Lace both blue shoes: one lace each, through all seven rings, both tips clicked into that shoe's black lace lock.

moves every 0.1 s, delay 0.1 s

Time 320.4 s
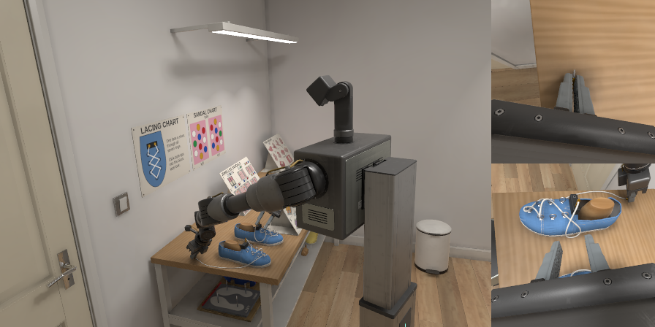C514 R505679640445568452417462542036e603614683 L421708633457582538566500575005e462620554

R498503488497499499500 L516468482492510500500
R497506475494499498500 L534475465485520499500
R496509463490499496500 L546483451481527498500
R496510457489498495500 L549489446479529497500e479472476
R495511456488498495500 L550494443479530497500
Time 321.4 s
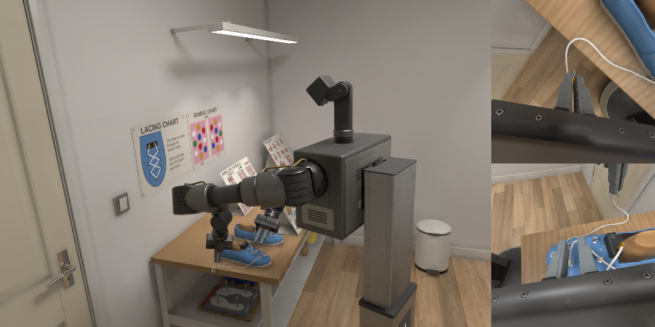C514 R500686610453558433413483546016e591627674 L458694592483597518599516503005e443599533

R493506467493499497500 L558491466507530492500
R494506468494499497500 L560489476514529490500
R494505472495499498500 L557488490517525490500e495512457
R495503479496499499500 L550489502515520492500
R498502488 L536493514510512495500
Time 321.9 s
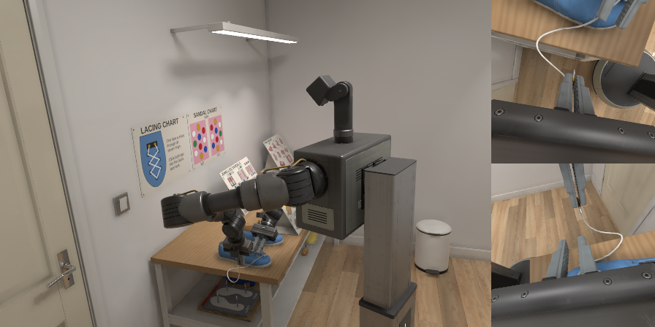C514 R497689596457553427411491546016e584633667 L482690580505594533593508463005e439601514

R499501495 L521497519
R496503492 L509499514
R491505484
R491506481
R493506486 L500500498
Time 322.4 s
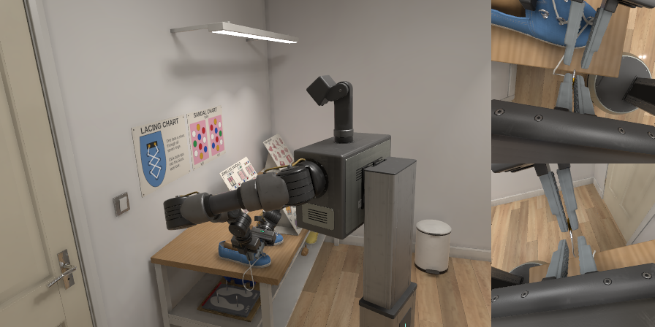C514 R494690590457551425411492545016e581635664 L492688585513591540589507454005e440604516

R497504493
R499502499500500500484
hold
hold
hold
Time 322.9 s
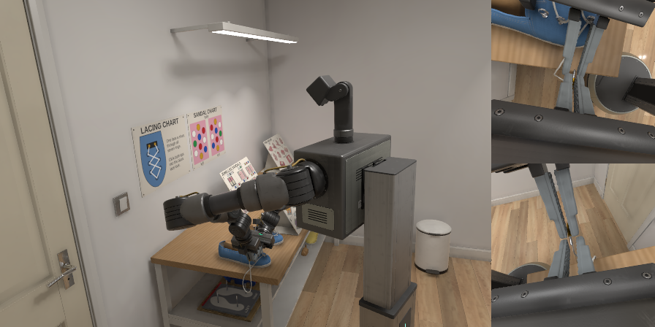C514 R493692587458551425411492545005e578637661 L492688585513591540589507454005e440604516

hold
hold
hold
hold
hold
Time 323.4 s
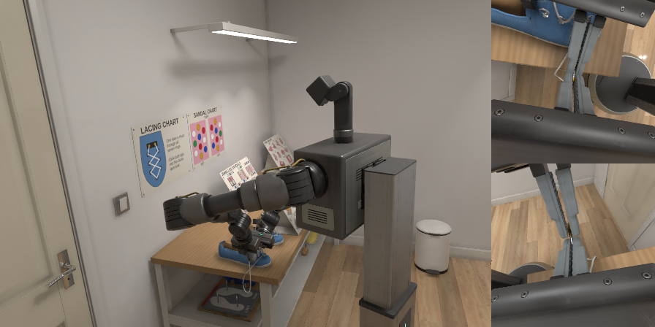C514 R493692587458551425411492545002e578637661 L492688585513591540589508454005e440604516

hold
hold
hold
hold
hold
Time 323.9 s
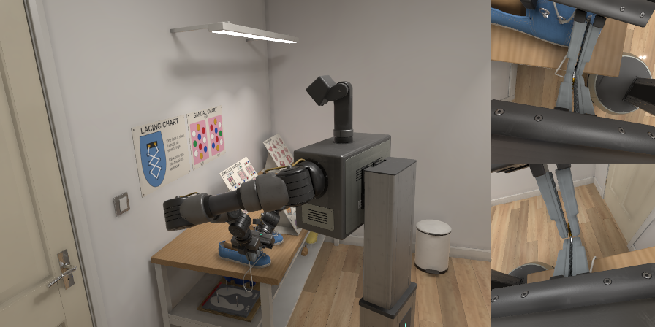C514 R493692587458551425411492545002e578637661 L492688585513591540589508454005e440604516

hold
L500500500500500499510
L500500500500500499509
hold
hold
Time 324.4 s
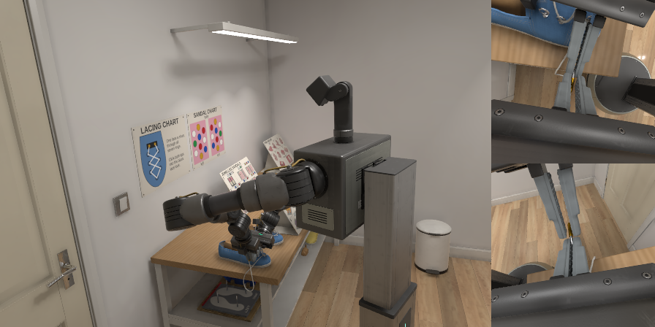C514 R493692587458551425411492545002e578637661 L492688585514590540589507454014e440605516

R501500500 L500500499
L499500498499500501500
L498501496498500501500
L496502494497500502500
L496503492
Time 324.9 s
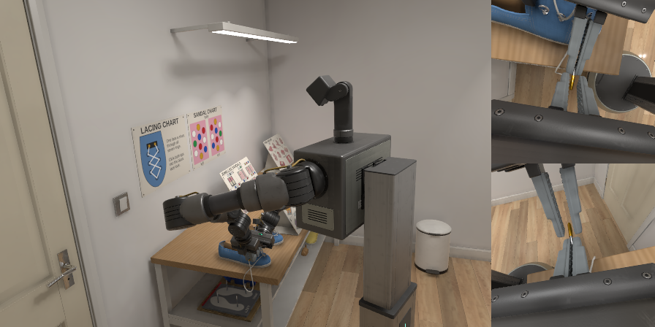C514 R493692587458551425411492545002e578637661 L492689584513591539589507454014e440604516

L496502493498500501500
L497501495498500501500
L499500498
L500500499499500500486
hold
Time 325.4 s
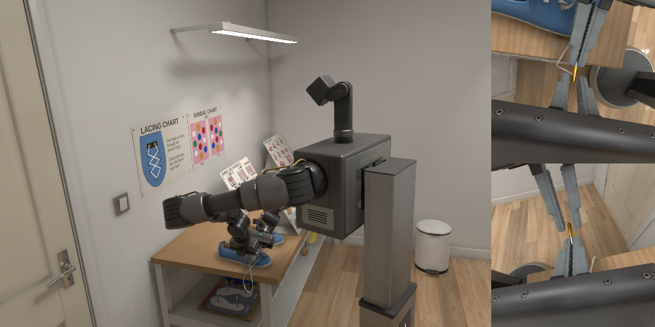C514 R493692587458551425411492545002e578637661 L490690581511593536589507454014e440603516

L500500500
hold
hold
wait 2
R500500500500500500515
hold
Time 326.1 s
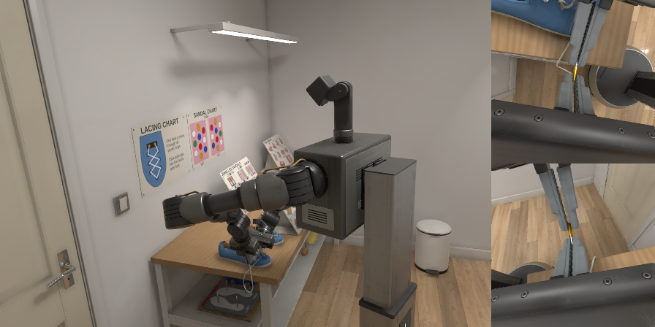C514 R493692587458551425411492545002e578637661 L490690581511593536589507454005e440603516

hold
hold
L500500501
R504498508501501499500 L502503506504500499500
R509496518503501498500 L504506512508500498500
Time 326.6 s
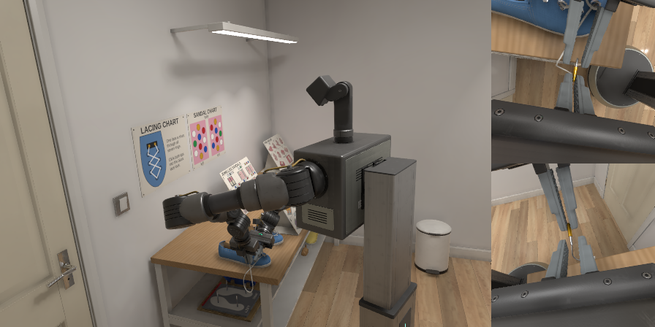C514 R493692587458551425411492545017e578637661 L490690581512593536589507454005e440603516

R512497527512501495500 L505509515511499497500
R512499527521501492519 L505509517512499497500
R509501524528501489500e476462510 L505510516512500497500
R508502521531501488500 L505510517512500497500
R507501520532501487500 L504510517512500497500
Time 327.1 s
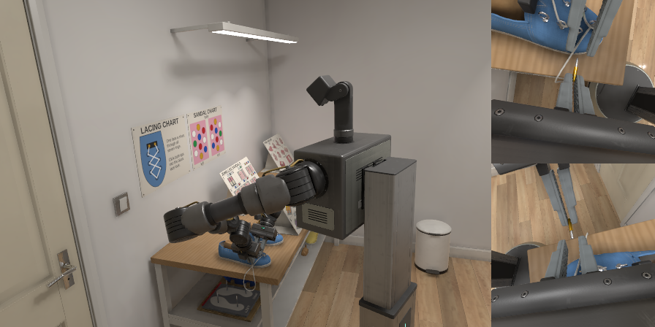C514 R498691597461568437411491545018e577627667 L493693588515586548589509456005e441613509

R507501520532502487500 L505509517512500497500
R507500521532502488500 L505508515511500497500
R507500521532502488500 L504506512509500498500
R506498517526501490500e456468468 L503505509508500498500
R504498512519501493500e465471472 L503505509507500498500
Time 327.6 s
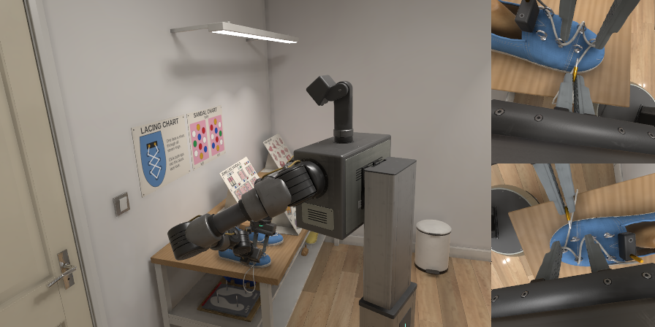C514 R502692608479597487410486542036e556610660 L495698596520575564590513457005e445623504

R502499507511501496500e479479483 L502504506505499498500
hold
R501499502501500499500 L501500501501500500500
hold
hold
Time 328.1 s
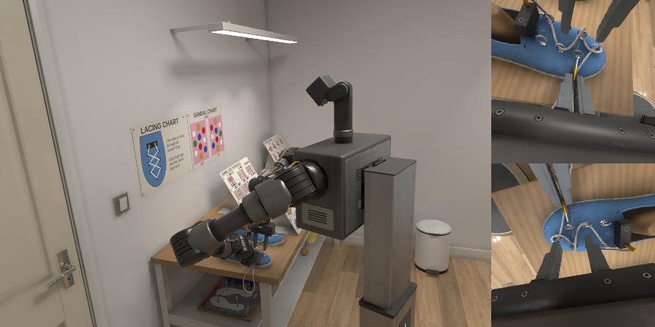C514 R503691611486599505410485540036e547602653 L496699599521569569590514459005e447627502

hold
hold
hold
hold
R501501499500500500473 L500502501
Re498494499 L499503502501500500500
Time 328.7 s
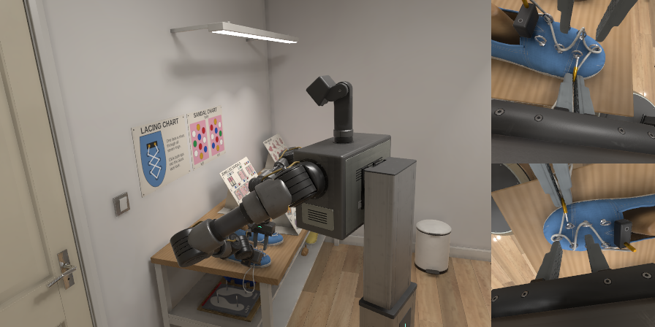C514 R503691611486599504409486540036e547602653 L496699599521569569590514459005e447627502

L500503503
Re497490499 L501501504501500500500
R500500500 L502500505
R499501500 L503498506
R500503500 L504498507
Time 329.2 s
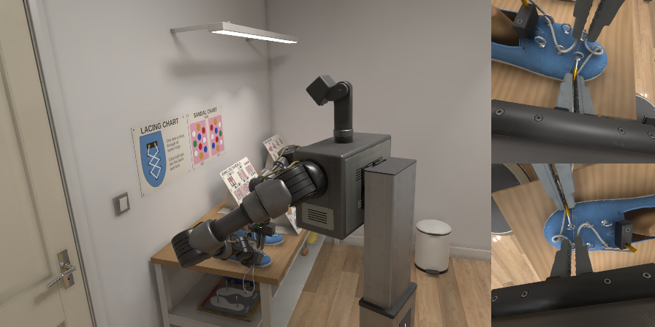C514 R503691611486599505409485540008e546599652 L496700600521568570590514459005e448628503

R499504499 L504497507500499500500
R499506498 L503498506
R499507498499500501500 L503498505
R499509499 L503499504
R498509500 L502499504499500501500
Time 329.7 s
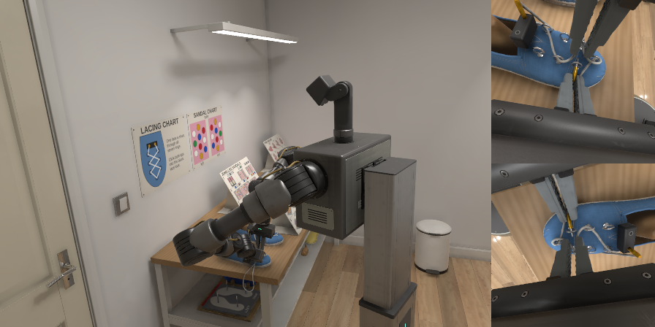C514 R502694610486599504409486540008e546601652 L498699603520568570590514460005e448629506

R499509500 L501499502
R499506499
R499503500
R500501500500500500495
hold
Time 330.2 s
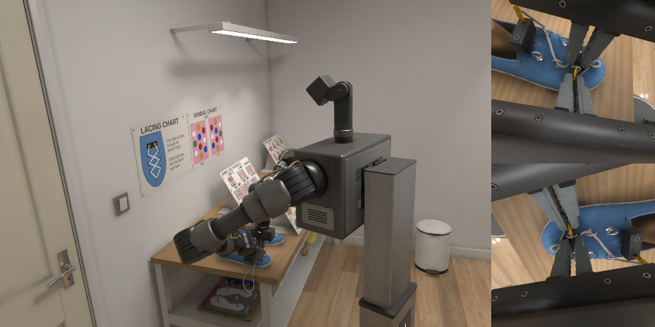C514 R502697610486599504410485540008e546603651 L498699604520569569590515460005e448628507

hold
R500500500 L500500500
hold
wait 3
L500500500500499500510
L500500500500499500505
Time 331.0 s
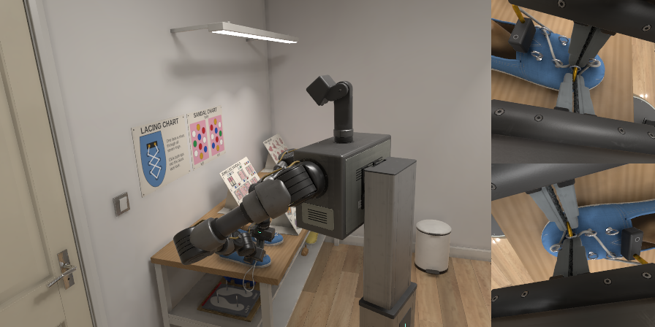C514 R502697610485599504410485540002e546603651 L498699604520569569590515459005e448628507

hold
hold
hold
hold
R500500500501500500500 L500498499503501499500
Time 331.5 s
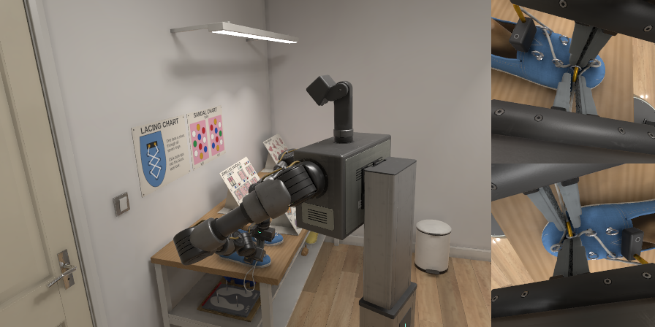C514 R502697610486599504410485540002e546603651 L498699604519569570591515460009e448629507

R500500501502501499500 L499494495506502497500
R502499503505503497500 L497491491511502495500e500501474
R504497504510505495500e484490480 L497487488514502494500
R505495506513507494500e478482472 L497487488514502494503
R506493507513507494500e478479470 L498488493509501496500
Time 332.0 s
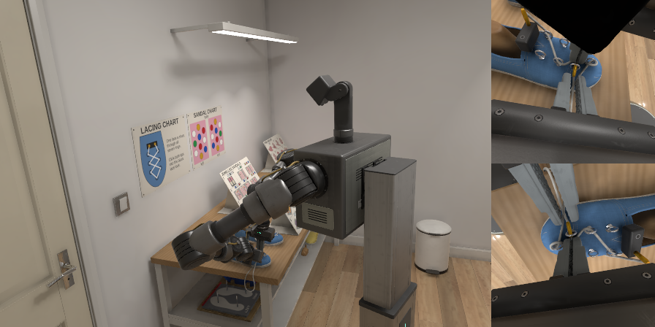C514 R502697612489599510411486542002e543602647 L497696601525559577590514460009e448629499

R506492508510505495500e485482479 L500492498
R506494507e494489492 L502495504499500501500
R505496506e500493502 L503498507496501502500
R504496505e501491504 L504497510494501503500
R504496505e501491504 L505497510492501504500
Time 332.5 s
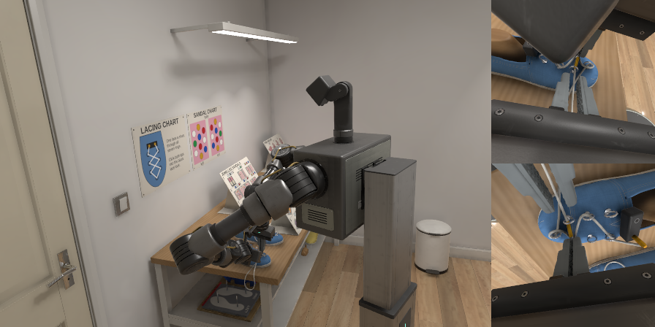C514 R505694614497597524413486547002e537595639 L497692600527554580590515459012e448629496

R504495506 L506496511491500504500
R504496507496500502500 L506496512490500505500
R503497507488498506500 L507495514489501505500
R502498507481497510500 L508495517487501506500
R502499507476496512500 L509497519486501506500
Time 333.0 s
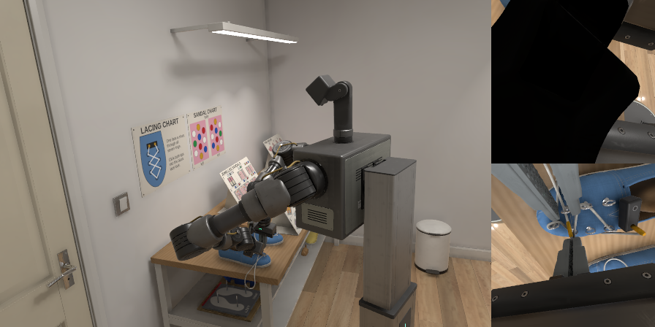C514 R506692617495598521413486547002e541592647 L499691605524565572589515457012e446623509

R501498505480497511500 L508501517488500506500
R501498503488498506500 L505507512
L502509505
R499499499500500500500
L499501499500500500500
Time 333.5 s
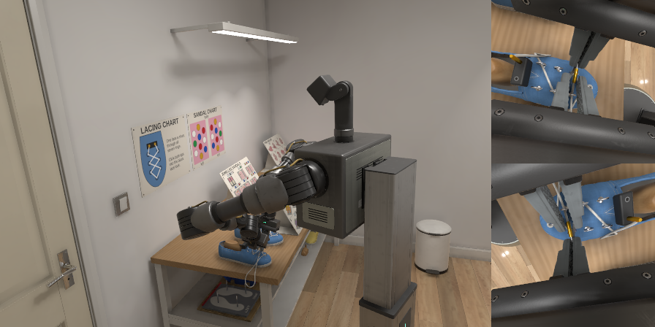C514 R507692619480598492413486546002e557596665 L503692613518578560587515454012e447619527

R500500500
hold
hold
hold
hold
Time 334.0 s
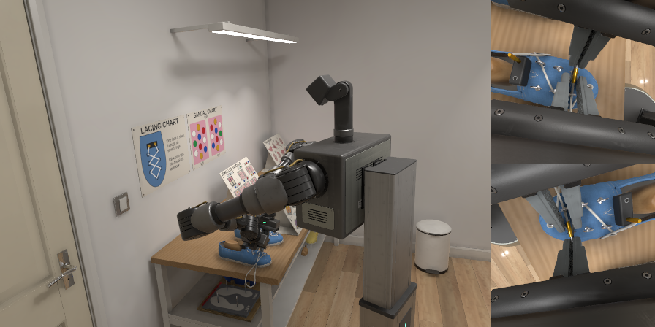C514 R507692619480598492413486547002e557595665 L503693613518578559587515454012e448619527

L500499499
hold
L500500500
hold
hold
